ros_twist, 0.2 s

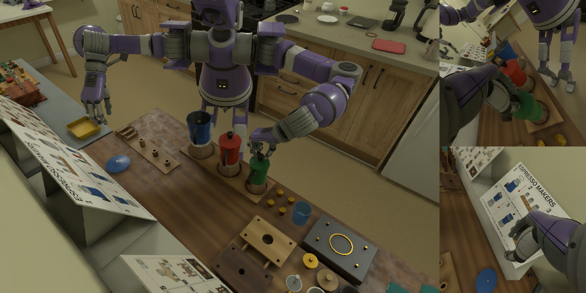R 459 -340 305, 0 0 -100, 100 0 0, 34, tips 15 23 124, 23 72 126, 6 72 125, -10 40 66. L 458 175 186, 4 -4 -100, 51 86 -1, 16, tips 14 -27 124, 24 -57 125, 7 -60 126, -10 -43 56. Base. Camera 1099 108 832, -71 -8 -70, -11 99 0

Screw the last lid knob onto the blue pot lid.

right_twist: {linear: {x: 0.000, y: 0.000, z: 0.000}, angular: {x: 0.00, y: 0.00, z: 0.00}}
right_gripper: {position: 0.034}
right_thumb: {thumb_x: 0.000, thumb_y: 0.000, thumb_z: 0.000}
right_index: {index_x: 0.000, index_y: 0.000, index_z: 0.000}
right_middle: {middle_x: 0.000, middle_y: 0.000, middle_z: 0.000}
right_ring: {ring_x: 0.000, ring_y: 0.000, ring_z: 0.000}
left_twist: {linear: {x: 0.001, y: -0.001, z: -0.009}, angular: {x: 0.00, y: 0.00, z: 0.00}}
left_gripper: {position: 0.001}
left_thumb: {thumb_x: 0.005, thumb_y: -0.019, thumb_z: -0.004}
left_index: {index_x: 0.003, index_y: 0.005, index_z: -0.002}
left_middle: {middle_x: -0.003, middle_y: 0.005, middle_z: -0.002}
left_ring: {ring_x: 0.000, ring_y: 0.000, ring_z: 0.000}
cmd_vel: {linear: {x: 0.000, y: 0.000}, angular: {z: 0.00}}
